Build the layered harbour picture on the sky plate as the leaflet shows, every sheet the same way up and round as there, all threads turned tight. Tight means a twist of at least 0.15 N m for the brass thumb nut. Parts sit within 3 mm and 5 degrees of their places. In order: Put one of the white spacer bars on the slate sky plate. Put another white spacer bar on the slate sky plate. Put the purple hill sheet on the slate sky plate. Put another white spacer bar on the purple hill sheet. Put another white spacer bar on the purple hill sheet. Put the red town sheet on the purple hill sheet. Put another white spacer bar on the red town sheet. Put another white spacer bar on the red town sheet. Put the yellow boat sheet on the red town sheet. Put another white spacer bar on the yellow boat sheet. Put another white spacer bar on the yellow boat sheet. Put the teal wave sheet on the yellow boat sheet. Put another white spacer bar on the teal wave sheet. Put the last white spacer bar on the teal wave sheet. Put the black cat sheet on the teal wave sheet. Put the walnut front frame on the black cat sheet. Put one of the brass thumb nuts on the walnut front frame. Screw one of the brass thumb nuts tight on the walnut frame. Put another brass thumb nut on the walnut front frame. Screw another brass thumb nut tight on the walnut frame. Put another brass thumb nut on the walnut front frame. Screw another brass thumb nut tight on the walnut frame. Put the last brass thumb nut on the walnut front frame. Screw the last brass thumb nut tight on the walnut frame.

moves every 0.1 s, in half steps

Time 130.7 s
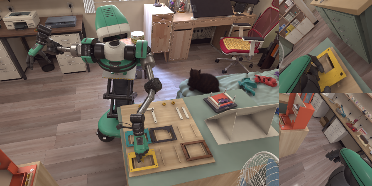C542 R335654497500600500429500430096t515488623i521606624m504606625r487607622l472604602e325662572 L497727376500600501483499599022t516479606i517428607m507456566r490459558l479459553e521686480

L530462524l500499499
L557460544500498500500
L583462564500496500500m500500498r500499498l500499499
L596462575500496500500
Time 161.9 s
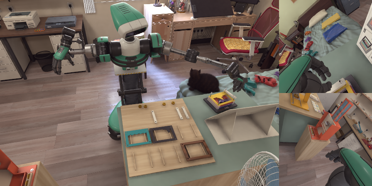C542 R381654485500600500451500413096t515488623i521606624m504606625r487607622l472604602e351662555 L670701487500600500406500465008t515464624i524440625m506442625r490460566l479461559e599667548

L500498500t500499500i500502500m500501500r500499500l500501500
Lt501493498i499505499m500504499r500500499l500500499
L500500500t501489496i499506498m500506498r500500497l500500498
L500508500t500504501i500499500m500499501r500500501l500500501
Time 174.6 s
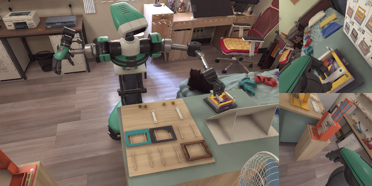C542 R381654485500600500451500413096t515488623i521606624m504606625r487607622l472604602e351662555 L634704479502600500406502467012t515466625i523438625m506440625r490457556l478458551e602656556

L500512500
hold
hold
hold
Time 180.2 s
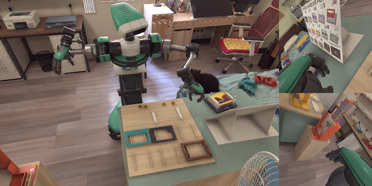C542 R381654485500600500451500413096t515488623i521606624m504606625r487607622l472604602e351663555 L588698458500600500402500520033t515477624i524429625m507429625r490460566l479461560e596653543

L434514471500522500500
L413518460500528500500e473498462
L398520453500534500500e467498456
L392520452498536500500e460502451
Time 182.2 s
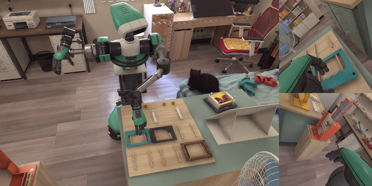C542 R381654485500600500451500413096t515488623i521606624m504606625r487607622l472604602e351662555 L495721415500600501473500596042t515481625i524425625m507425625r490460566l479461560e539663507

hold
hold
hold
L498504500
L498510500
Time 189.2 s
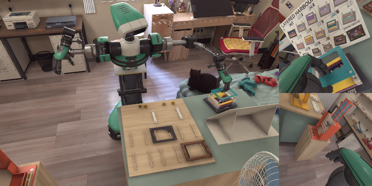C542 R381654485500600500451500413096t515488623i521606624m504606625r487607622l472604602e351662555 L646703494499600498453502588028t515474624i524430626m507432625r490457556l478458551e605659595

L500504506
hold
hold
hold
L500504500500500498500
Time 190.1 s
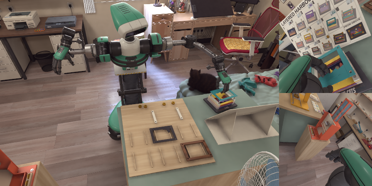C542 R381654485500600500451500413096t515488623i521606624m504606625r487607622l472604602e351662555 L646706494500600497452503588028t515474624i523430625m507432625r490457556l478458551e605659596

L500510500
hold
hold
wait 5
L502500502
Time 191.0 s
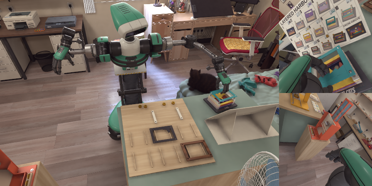C542 R381654485500600500451500413096t515488623i521606624m504606625r487607622l472604602e351662555 L646707494500600497452503588028t515474624i523430625m507432625r490457556l478458551e605660596

L502502502
L500512502
L500518500
L500514500
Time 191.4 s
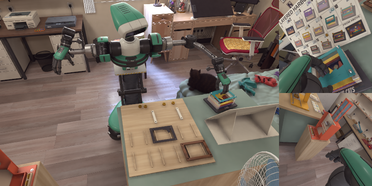C542 R381654485500600500451500413096t515488623i521606624m504606625r487607622l472604602e351662555 L646709494500600497452503588028t515474624i523430625m507432625r490457556l478458551e605660596

hold
hold
hold
L500500500
L500504500502500500500
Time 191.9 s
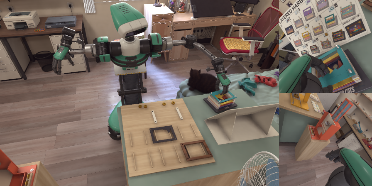C542 R381654485500600500451500413096t515488623i521606624m504606625r487607622l472604602e351662555 L646710494500600497452503588028t515474624i523430625m507432625r490457556l478458551e605660596

L500518500
L500530500
L500524500
hold
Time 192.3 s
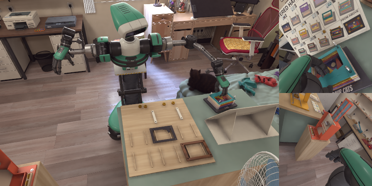C542 R381654485500600500451500413096t515488623i521606624m504606625r487607622l472604602e351662555 L646715494500600498452502588028t515474624i523430625m507432625r490457556l478458551e605660595

hold
Lt501492499i500505499m500502500
Lt500497500i500502500m500501500
Lt500501500i500499500m500499500
Lt500501500i500499500
Lt500502500i500498500m500498500
Lt500502500i500498500m500497500
Lt500506500i500495500m500494500r500501501l500501501
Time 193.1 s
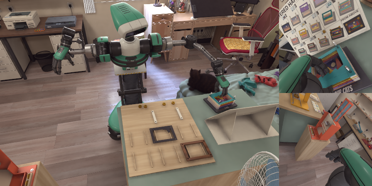C542 R381654485500600500451500413096t515488623i521606624m504606625r487607622l472604602e351662555 L646715494500600498452502588032t514476625i524428626m507430625r490457556l478458551e605660595

Li500497500r500501502
Lr500502506l501502505
Lr500501504l501501504
Lr500501507l501501506
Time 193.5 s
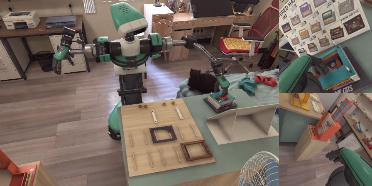C542 R381654485500600500451500413096t515488623i521606624m504606625r487607622l472604602e351662555 L646715494500600498452502588042t514482625i524424626m507425625r490459560l478460555e605660595

L500498500t501500500r500501505
L500496500l500501504
L500484500r500500502
L498470500r500500501
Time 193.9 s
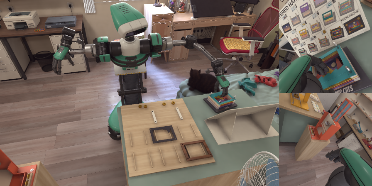C542 R381654485500600500451500413096t515488623i521606624m504606625r487607622l472604602e351662555 L646714494500600498452502588042t515482625i524424626m507425625r490460565l478461559e605660595

L496444500
L488426495500496500500l501500500
L452432477502478500500
L415454458502462500500
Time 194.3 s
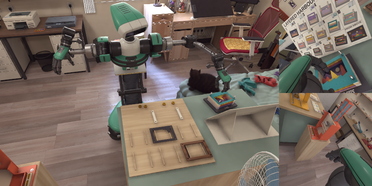C542 R381654485500600500451500413096t515488623i521606624m504606625r487607622l472604602e351662555 L645702494500600498450502586042t515482625i524424626m507425625r490460566l479461560e605659595

L402474451502456500500
L415484456502460502500
L440492468502472502500
L461496481502482500500
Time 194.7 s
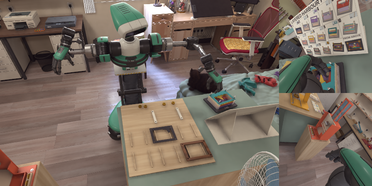C542 R380654485500600500451500413096t515488623i521606624m504606625r487607622l472604602e351662555 L625697484500600499426501567042t515482625i524424626m507425625r490460566l479461560e606659586

L481498493
hold
hold
L500500500
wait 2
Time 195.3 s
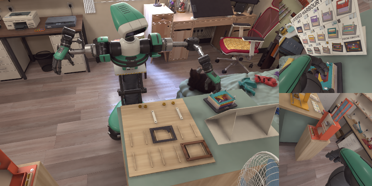C542 R381654485500600500451500413096t515488623i521606624m504606625r487607622l472604602e351662555 L623697483501600500424501565042t515482625i524424626m507425625r490460566l479461560e606659584

hold
L500502500
hold
hold
hold
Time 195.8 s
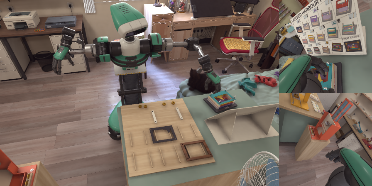C542 R381654485500600500451500413096t515488623i521606624m504606625r487607622l472604602e351662555 L623697483501600500424501565042t515482625i524424626m507425625r490460566l479461560e606659584

L488502495500494500500t500495500i500506500m500505500
L473508488500488500500
L448518476500476500500t500495500i500506500m500505500
L427528465502466500500t500495500i500505500m500505500e497502428
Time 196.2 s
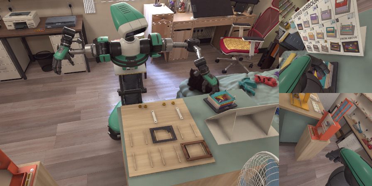C542 R381654486500600500451500413096t515488623i521606624m504606625r487607622l472604602e351662555 L617699480500600500418500558032t515477625i524430626m507430625r490460566l479461560e606660579

L406534453502458500500t500499500i500501500m499500500e491502404
L394536447500452500500t500490498i499506499m499504499r500500499l500500499e480504383
L388542446500448500500t500498500i500501500m500502500r501500500l500499500
L386540444500448500500t500493498i500505499m500504499r500500499l500500499
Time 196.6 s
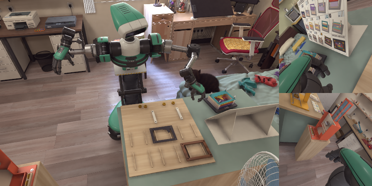C542 R381654485500600500451500413096t515488623i521606624m504606625r487607622l472604602e351663555 L593708468500600500403500523022t515471624i523435625m506434625r490460566l479461559e603661557

L386542446500448500500t500502501i500499501m500500501r500500501l500500501
L390540448500450500500i500499500e423518379
L404538455500456500500e425504401
L423534463500466500500e432494425
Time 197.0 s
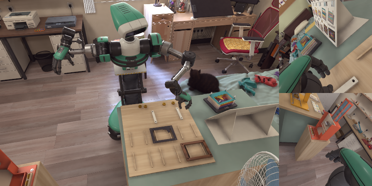C542 R381654485500600500451500413096t515488623i521606624m504606625r487607622l472604602e351662555 L572717458500600500401500489023t515472625i524434625m506433626r490460566l479461560e588664532

L454532479500480500500e457492455
L481528489498492500500e481496481
L498518498
hold
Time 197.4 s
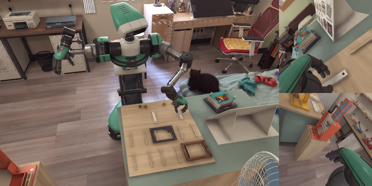C542 R381654485500600500451500413096t515488623i521606624m504606625r487607622l472604602e351662555 L568722456500600500401500483024t515472625i524434625m506433626r490460566l479461560e582663526

hold
L500500500
hold
L500506500
L500510502
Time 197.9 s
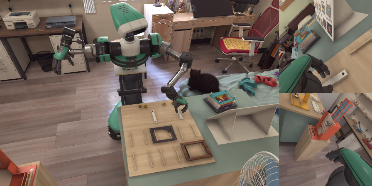C542 R381654485500600500451500413096t515488623i521606624m504606625r487607622l472604602e351662555 L568722456500600500401500483024t515472625i524434625m506433626r490460566l479461560e582664526

L500514502500498500500
L500516500
L500516500
L500514500
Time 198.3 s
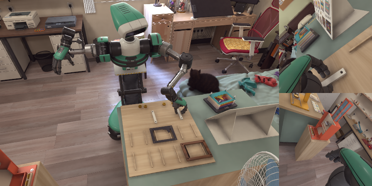C542 R381654485500600500451500413096t515488623i521606624m504606625r487607622l472604602e351662555 L568725456500600500402500482024t515472625i524434625m506433626r490460566l479461560e582665526

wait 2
Lt500501500
hold
Lt500496500i500502500m500503500
Lt500495500i500505500m500505500
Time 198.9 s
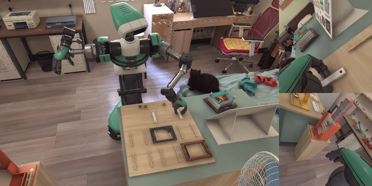C542 R381654485500600500451500413096t515488623i521606624m504606625r487607622l472604602e351662555 L568726456500600500402500482023t515472625i524434625m506433626r490460566l479461560e582665526

Lt500494500m500506500
Lt500494500i500505500m500506500
Lt500497499i500501500m500501499
Lt501492497i500502499m500503498r500500498l500500498
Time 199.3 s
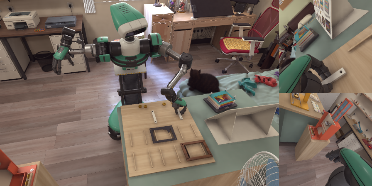C542 R380654485500600500451500413096t515488623i521606624m504606625r487607622l472604602e351662555 L568726456500600500402500482014t515468625i524439626m506440626r490460566l479461560e582665526

Lt501488496i499504498m500504497r500500497l501500497
Lt501488496i499505498m500505498
Lr500500497l501499497
Lr500500497
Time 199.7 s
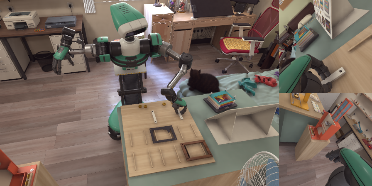C542 R381654485500600500451500413096t515488623i521606624m504606625r487607622l472604602e351662555 L568726456500600500402500482012t515466624i523439625m506439625r490460563l479461557e582666526

Lt500490497m500505498r500500497l500500498
Lr500500497l500500498
hold
L500498500r500499497l500499498
L502486500
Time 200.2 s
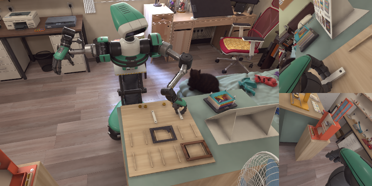C542 R381654485500600500451500413096t515488623i521606624m504606625r487607622l472604602e351662555 L568726456500600500402500482012t515466624i523439625m506439625r490460559l479460554e582665526

L504470502
L521446509r500499498l500499498e515456511
L541428515500498500500e524432522
L572422525500494500500e535438538
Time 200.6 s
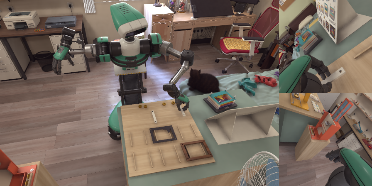C542 R381654485500600500451500413096t515488623i521606624m504606625r487607622l472604602e351662555 L572716457500600499402500482012t515466624i523439625m506439625r490458557l478459551e585658528

L597430535502490500500r499499499
L613440540502490502500
L617444540500490500500
L619454542500490500500
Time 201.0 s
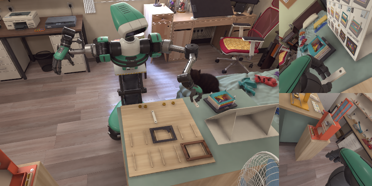C542 R381654485500600500451500413096t515488623i521606624m504606625r487607622l472604602e351662555 L594703465500600500403500475012t515466624i523439625m506439625r490458556l478458551e594652540

L621466541500490500500e532490556
L623482543500488500500e526492548
L623492541500488498500
L613500540500490498500
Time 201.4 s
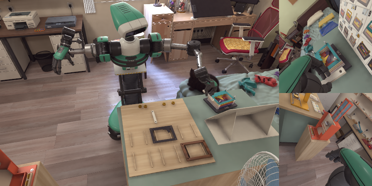C542 R381654485500600500451500413096t515488623i521606624m504606625r487607622l472604602e351662555 L620698474500600500405499468012t515466624i523439625m506439625r490458556l478458551e600651551

L597506533500492498500
L562514520
L529520510
L508514503
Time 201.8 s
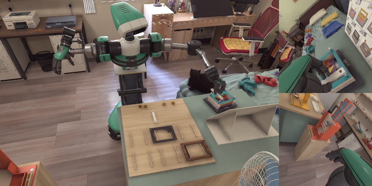C542 R381654485500600500451500413096t515488623i521606624m504606625r487607622l472604602e351662555 L634701479500600500407500464012t515466624i523439625m506439625r490458556l478458551e601653555

L502504502500498500500
hold
L498500500500500500500
hold
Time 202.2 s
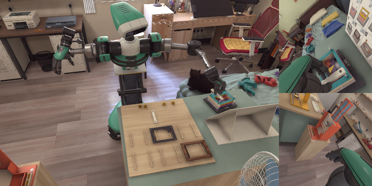C542 R381654485500600500451500413096t515488623i521606624m504606625r487607622l472604602e351662555 L634701479500600500407500464012t515466624i523439625m506439625r490458556l478458551e601653555

hold
L500504498
L498508498
L498510498500502498500
